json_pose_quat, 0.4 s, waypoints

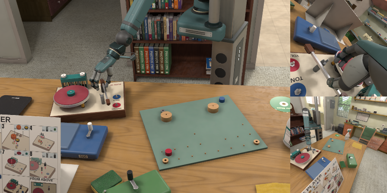R 260 718 116, 8 28 -96, 28 92 29, 40, tips 15 19 124, 24 74 125, 6 74 125. Base. Camera -584 1699 924, 44 -70 -57, -87 -49 -6
{"arm": {"position": [0.260, 0.718, 0.116], "rotation": [0.021, 0.144, 0.979, 0.144], "gripper": 0.040, "thumb": [0.015, 0.019, 0.124], "index": [0.024, 0.074, 0.125], "middle": [0.006, 0.074, 0.125]}, "base": [0.000, 0.000, 0.000]}

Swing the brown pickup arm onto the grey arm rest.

{"arm": {"position": [0.276, 0.694, 0.134], "rotation": [0.010, 0.159, 0.985, 0.071], "gripper": 0.028, "thumb": [0.015, 0.025, 0.124], "index": [0.024, 0.068, 0.125], "middle": [0.006, 0.068, 0.125]}}
